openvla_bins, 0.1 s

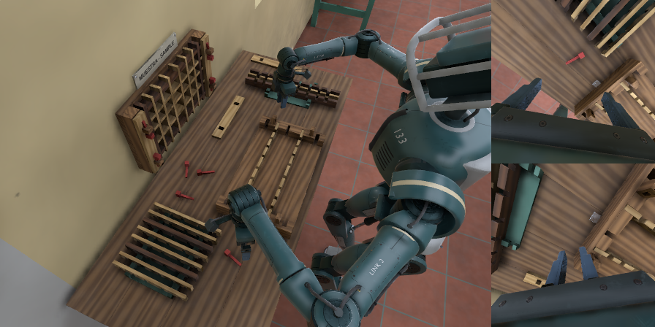R 144 -246 1317, -2 59 81, 35 76 -55, 24. L -6 206 923, -1 58 81, -12 -81 58, 110. Base. Camera 1039, 1 -59 -81

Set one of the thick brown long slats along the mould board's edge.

136 110 141 127 139 142 56 128 128 128 128 128 128 255 128 128 128
